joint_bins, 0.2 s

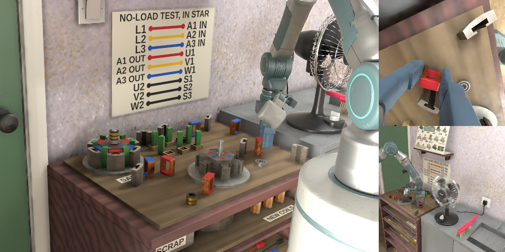R joints 40 48 102 0 30 -82, 454 -354 53, 0 0 -100, -67 74 0, 37. Torso joints 304. Camera -204 929 604, 56 -75 -34, -79 -61 6

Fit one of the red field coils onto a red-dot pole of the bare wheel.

128 126 129 128 129 128 78 128
